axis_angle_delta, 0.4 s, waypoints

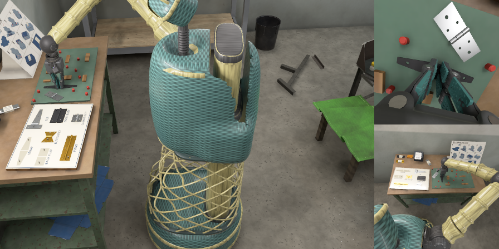R 709 -237 30, 0 0 -100, 99 12 0, 10. Base. Camera -41 1354 1208, 4 -74 -67, -100 -5 0

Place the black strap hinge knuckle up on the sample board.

position: 0.0 0.0 0.3; rotation: 0.48 0.77 -0.42 0.1; gripper: 0.5
